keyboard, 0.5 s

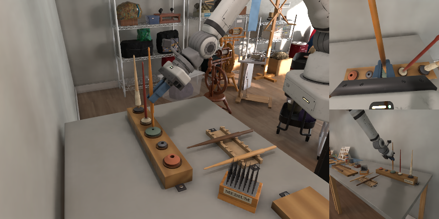R -46 282 639, -71 65 -27, -36 0 93, 10. Camera 1258, -1 45 89, 100 3 0

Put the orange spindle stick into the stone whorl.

> f21 w1 x10
